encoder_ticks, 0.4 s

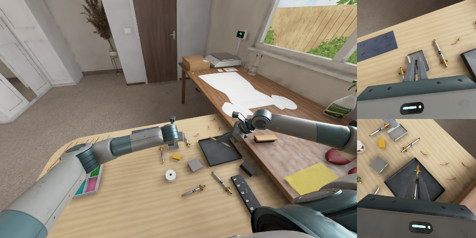R joints 11 82 -27 125 -102 51 -1, 493 -393 89, 38 35 -86, 63 -78 -4, 9. L joints 64 5 -86 102 -148 90 78, 603 -125 57, 53 -13 -84, -24 -97 0, 7. Torso joints 622. Base. Head -17 41. Camera 135 -28 654, 72 -22 -66, -29 -96 0
2176,2982,1741,3465,882,2628,2032,9,2777,2111,1070,3208,364,3071,2938,7,622,0,0,2048,1853,2518

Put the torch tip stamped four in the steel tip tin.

2176,2982,1741,3465,882,2627,2031,0,2759,2104,1057,3155,342,3024,2923,0,622,0,0,2048,1854,2518
